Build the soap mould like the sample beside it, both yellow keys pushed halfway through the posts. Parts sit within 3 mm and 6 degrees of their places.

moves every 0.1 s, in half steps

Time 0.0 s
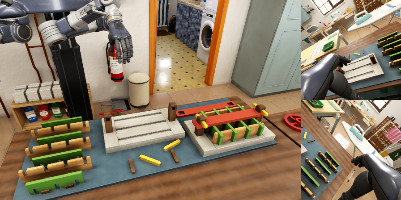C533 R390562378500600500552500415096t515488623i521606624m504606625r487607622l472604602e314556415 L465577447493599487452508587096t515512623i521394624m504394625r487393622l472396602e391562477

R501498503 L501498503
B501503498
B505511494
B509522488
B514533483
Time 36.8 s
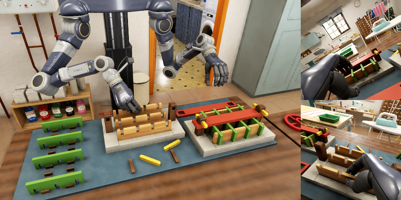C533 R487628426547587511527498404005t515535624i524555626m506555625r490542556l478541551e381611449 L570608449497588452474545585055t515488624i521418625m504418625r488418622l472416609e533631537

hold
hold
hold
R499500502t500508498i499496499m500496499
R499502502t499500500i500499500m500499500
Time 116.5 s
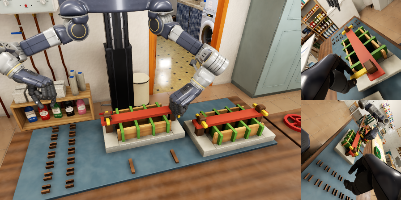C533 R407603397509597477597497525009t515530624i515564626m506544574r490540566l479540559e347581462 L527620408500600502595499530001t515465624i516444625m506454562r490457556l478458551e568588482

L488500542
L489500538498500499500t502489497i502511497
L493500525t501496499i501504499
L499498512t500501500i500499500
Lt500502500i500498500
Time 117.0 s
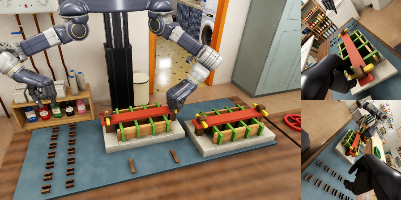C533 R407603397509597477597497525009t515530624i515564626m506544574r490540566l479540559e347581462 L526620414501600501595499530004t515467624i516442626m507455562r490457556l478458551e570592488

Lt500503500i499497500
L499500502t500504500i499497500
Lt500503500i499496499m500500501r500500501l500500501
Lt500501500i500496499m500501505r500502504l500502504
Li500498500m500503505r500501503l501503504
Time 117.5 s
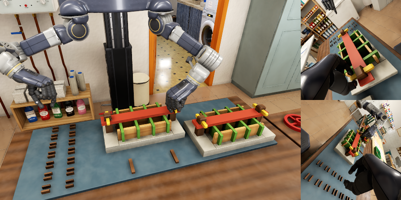C533 R407603397509597477597497525009t515530624i515564626m506544574r490540566l479540559e347581462 L525620414501600501595499530009t515470624i515437625m507456565r490459558l478460553e570592488

L501498502t500508500i499490500m500501507r500501506l501501503
L501496502t500517500i499483500r500501505
L501486502t500519500i500482500m500499504r500500504l500500502e505488497
L499474502r500500502e506482493
L506456508m500500503r500500502l500500502e508476494
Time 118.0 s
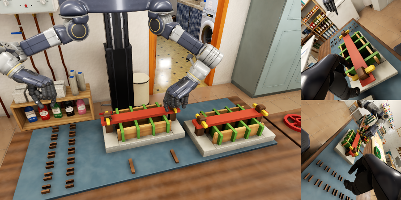C533 R407603397509597477597497525009t515530624i515564626m506544574r490540566l479540559e347581462 L526616414501600501595499530039t515490624i515417625m507456572r490459564l478460557e571590488

L514436516e513470499
L530426534l501500502e521468512
L546424549
L556428558
L558432560l500500501
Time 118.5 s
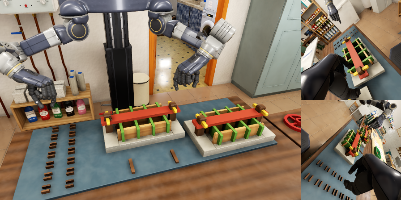C533 R407603397509597477597497525009t515530624i515564626m506544574r490540566l479540559e347581462 L537596425501600501595499530040t515491624i515416625m507456574r490459566l479460559e577582493

L549448554
L538468540e520476533
L523484523e514478523
Le506490508
hold
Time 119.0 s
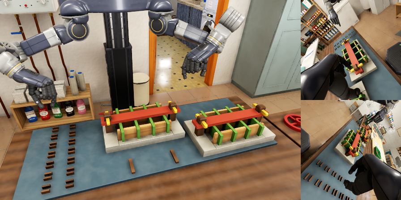C533 R407603397509597477597497525009t515530624i515564626m506544574r490540566l479540559e347581462 L544590432501600501595499530040t515491624i515416625m507456574r490459566l478460559e582578500

L499500502
hold
hold
hold
hold
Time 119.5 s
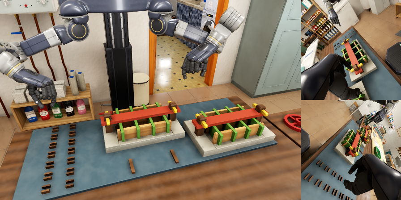C533 R407603397509597477597497525009t515530624i515564626m506544574r490540566l479540559e347581462 L544590433501600501595499530040t515491624i515416625m507456574r490459566l478460559e582578500

hold
hold
hold
hold
hold
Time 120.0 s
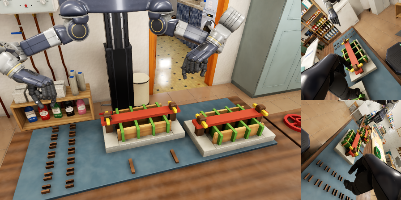C533 R407603397509597477597497525009t515530624i515564626m506544574r490540566l479540559e347581462 L544590432501600501595499530040t515491624i515416625m507456574r490459566l478460559e582578500

done
